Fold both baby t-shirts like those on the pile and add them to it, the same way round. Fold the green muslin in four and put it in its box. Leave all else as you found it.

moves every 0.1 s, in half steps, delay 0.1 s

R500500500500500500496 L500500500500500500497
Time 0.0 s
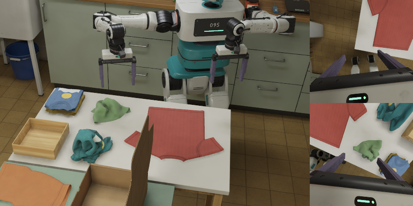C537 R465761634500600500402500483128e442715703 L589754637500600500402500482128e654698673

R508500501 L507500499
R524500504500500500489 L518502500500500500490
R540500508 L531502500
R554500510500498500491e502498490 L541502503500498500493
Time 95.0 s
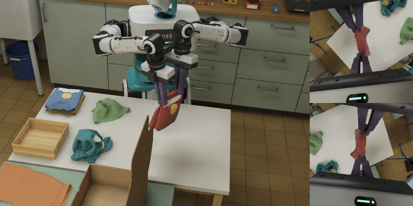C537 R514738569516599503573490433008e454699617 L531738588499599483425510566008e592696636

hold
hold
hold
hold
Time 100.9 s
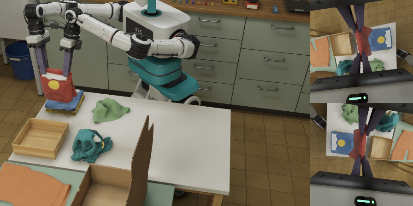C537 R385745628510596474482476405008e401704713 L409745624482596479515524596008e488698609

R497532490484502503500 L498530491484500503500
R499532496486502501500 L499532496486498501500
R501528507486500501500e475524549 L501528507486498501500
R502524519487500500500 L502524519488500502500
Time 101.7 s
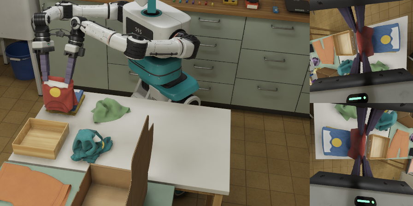C537 R385756632506590456482458411008e391715732 L410756628480590461513542590008e486700612

R503518526493500501500 L503520526493498501500
R503520526493500501500 L503520526493500501500
R503522526494500499500 L503520526493500501500
R505520525494500499500 L505520525494500502500
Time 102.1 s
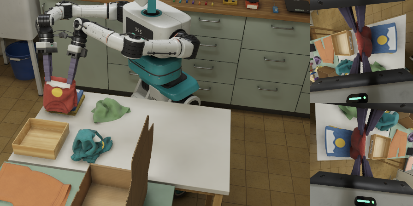C537 R386761638505587451482452414007e389720743 L411761634479587456511547587008e483701615

R503520523496500501500 L506520523496500501500
R502518522496500501500 L505518522494500499500
R502516519 L501514517
R501512514497500500500 L502512512497500500500
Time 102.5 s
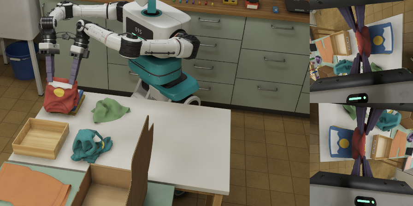C537 R387765643504585448482449416007e389723751 L412765639479585452511551585008e480703618

L502506506
hold
hold
hold
hold
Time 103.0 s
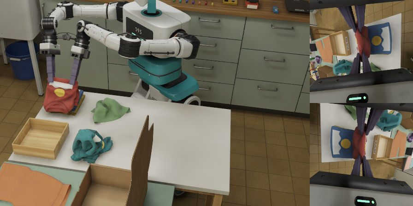C537 R387766644505585447482449416007e389724753 L412766640479585452511551585008e479703619

L500500500
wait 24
R501500502
R501502504 L501502504
R501506507 L502506509
R503508513 L503508513498500501500
R504510517 L503510516
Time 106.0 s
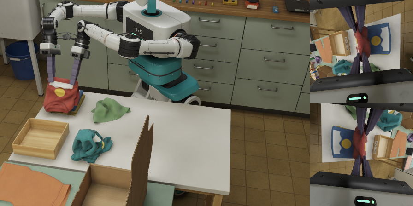C537 R388766645505585447482449416007e389725754 L412766641479585452511551585008e479704620

R502512519 L502512519497500500500
R501514520497500500500 L502514519
R501516520 L504516520
R504514520 L504516520498500501500
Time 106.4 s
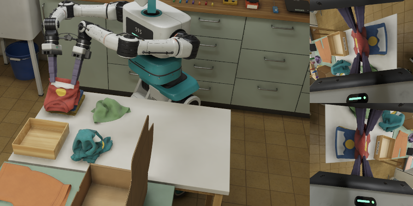C537 R388769649505584447482448416007e390726759 L413769645478584451511552585008e477705622

R502514519 L504516520
R502516519 L502516519
R502518519 L502516519
R504516517 L502516519
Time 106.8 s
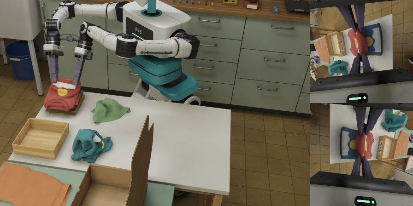C537 R389773653505584446482448417007e391727764 L414773649478584450510553584008e475707625

R502516519 L504516517
R502518519 L504518517
R504518517 L504520517
R503518516 L503518516
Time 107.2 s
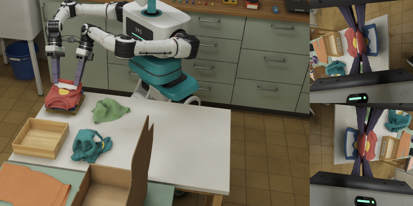C537 R390776657505584446482448417007e392729768 L414776653478584450510553584008e474709627

R503520516 L501518514e493506514
R500520516 L501520514e495504512
R501520514 L501520514
R502518512 L502518512
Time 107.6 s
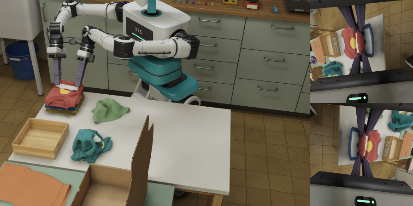C537 R390780661505584446482448417007e393730772 L415781656478584450510553584008e473710630

R502514509e503496513 L502514509
R501510504 L502510506
R500506503 L501506504
hold
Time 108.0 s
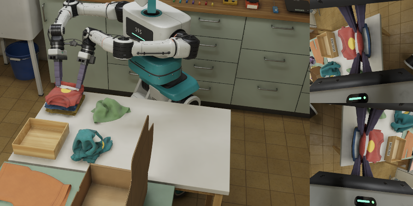C537 R391784663505584446482448417008e393730774 L415784658478584450510553584008e472712631

L500502500
hold
hold
R500500503504500499505 L501500502506500498510
R499498506510500500515 L501500504512500498515
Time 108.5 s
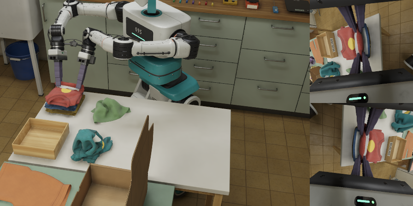C537 R391784663505584447482448416008e393730774 L415784659478584450510553584008e472712632

R500498510517500499500 L502500509519500498500
R500500513522500498523 L503500513522500495522
R500500513526498497500 L501500514526502494500
R501498514527498496500 L500500516527502496500
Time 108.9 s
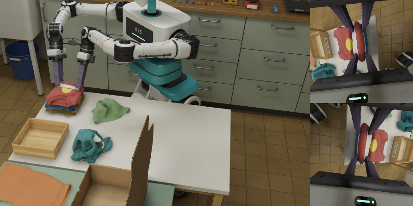C537 R391784665506591458482460410031e392729769 L416784661481591463512540591030e473713627

R505498519527498496500 L502498519527502496500
R505498525529498497500 L503498523527502496500
R503498526529498497500 L503496526527502496500
R504496527526498497500 L506496529526502497503
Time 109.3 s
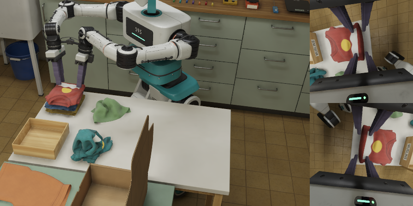C537 R392783670510597479482481404031e390726760 L416784666484597483515519597030e476717621

R506496529520498496500 L506496529522502498500
R504494527516500497500 L504494527516502497500
R503494523514500499500 L503494523513500497500
R501492517512500498500 L501492517512500498503
